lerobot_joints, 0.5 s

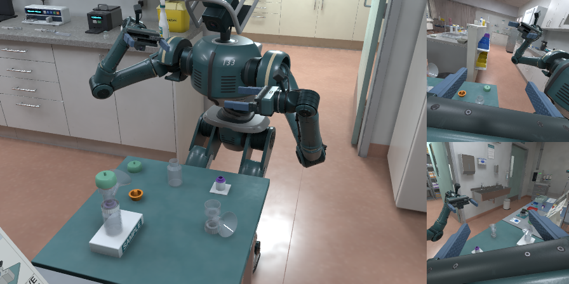R joints 61 45 -3 142 -98 73 15, 347 -119 433, 62 78 -7, 77 -58 26, 110. L joints 36 36 13 110 -59 89 -31, 395 212 335, 9 -99 -7, -100 -9 -2, 110. Torso joints 314. Base. Camera 1381 645 796, -77 -40 -50, -46 89 0
{"right_j1.pos": 60.6, "right_j2.pos": 44.8, "right_j3.pos": -3.0, "right_j4.pos": 141.8, "right_j5.pos": -98.2, "right_j6.pos": 72.8, "right_j7.pos": 15.2, "right_grip.pos": 100, "left_j1.pos": 35.6, "left_j2.pos": 35.9, "left_j3.pos": 13.3, "left_j4.pos": 110.2, "left_j5.pos": -58.7, "left_j6.pos": 89.2, "left_j7.pos": -31.1, "left_grip.pos": 100, "t1.pos": 314.0, "forward.pos": 0.0, "left.pos": 0.0, "turn_left.pos": 0.0}

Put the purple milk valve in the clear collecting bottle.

{"right_j1.pos": 71.7, "right_j2.pos": 36.6, "right_j3.pos": -23.1, "right_j4.pos": 139.7, "right_j5.pos": -109.4, "right_j6.pos": 77.1, "right_j7.pos": 24.7, "right_grip.pos": 53, "left_j1.pos": 42.3, "left_j2.pos": 41.8, "left_j3.pos": 0.2, "left_j4.pos": 101.1, "left_j5.pos": -64.2, "left_j6.pos": 92.8, "left_j7.pos": -21.4, "left_grip.pos": 58, "t1.pos": 314.0, "forward.pos": 0.0, "left.pos": 0.0, "turn_left.pos": 0.0}
